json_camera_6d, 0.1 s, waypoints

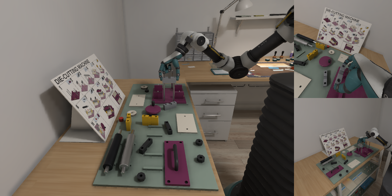R 111 -101 890, 1 100 9, -100 0 8, 44, tips 16 5 124, 16 84 125, 6 45 63, -10 43 56, -22 42 50. Base. Camera 455, -4 -90 -44
{"arm": {"position": [0.111, -0.101, 0.890], "rotation": [-0.085, 0.090, -0.992, -0.996, 0.000, 0.085], "gripper": 0.044, "thumb": [0.016, 0.005, 0.124], "index": [0.016, 0.084, 0.125], "middle": [0.006, 0.045, 0.063], "ring": [-0.010, 0.043, 0.056], "little": [-0.022, 0.042, 0.050]}, "base": [0.000, 0.000, 0.000]}

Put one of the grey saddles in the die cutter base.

{"arm": {"position": [0.111, -0.091, 0.896], "rotation": [-0.086, 0.085, -0.993, -0.996, 0.004, 0.087], "gripper": 0.029, "thumb": [0.017, 0.036, 0.120], "index": [0.018, 0.053, 0.119], "middle": [0.006, 0.045, 0.063], "ring": [-0.010, 0.042, 0.056], "little": [-0.022, 0.041, 0.051]}, "base": [-0.001, 0.000, -0.001]}
